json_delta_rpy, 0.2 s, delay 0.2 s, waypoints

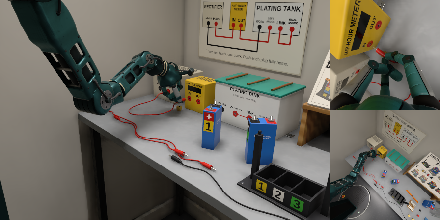R 655 104 60, 47 -4 -88, -88 7 -47, 14, tips 0 29 107, 7 4 149, -7 4 149. Base. Camera -183 -644 437, 67 66 -35, 70 -71 0

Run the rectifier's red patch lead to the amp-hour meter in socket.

{"arm": {"position": {"x": 3.3, "y": 0.3, "z": -1.8}, "rotation": {"roll": 0.1, "pitch": -0.1, "yaw": -0.1}, "grip": 0.12, "thumb": {"thumb_x": 0.0, "thumb_y": 0.0, "thumb_z": -0.9}, "index": {"index_x": -16.6, "index_y": -9.7, "index_z": -12.7}, "middle": {"middle_x": 17.4, "middle_y": -9.7, "middle_z": -13.7}}, "base": {"forward": 0.5, "left": 0.0, "turn_left": 0.0}}
